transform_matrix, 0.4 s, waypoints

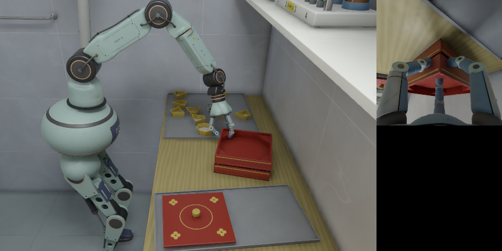R 578 -82 66, 21 -35 -91, 98 8 20, 39, tips 0 -26 145, 23 14 145, -26 15 147. Base. Camera 392 -1236 773, 2 87 -50, 100 -1 1
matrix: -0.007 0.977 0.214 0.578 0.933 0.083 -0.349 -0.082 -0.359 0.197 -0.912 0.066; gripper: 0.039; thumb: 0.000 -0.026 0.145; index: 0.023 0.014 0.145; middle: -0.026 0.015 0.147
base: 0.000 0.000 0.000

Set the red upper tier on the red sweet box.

matrix: -0.005 0.976 0.219 0.579 0.928 0.086 -0.362 -0.081 -0.372 0.201 -0.906 0.061; gripper: 0.024; thumb: -0.001 -0.006 0.137; index: -0.002 0.001 0.133; middle: 0.005 -0.002 0.127
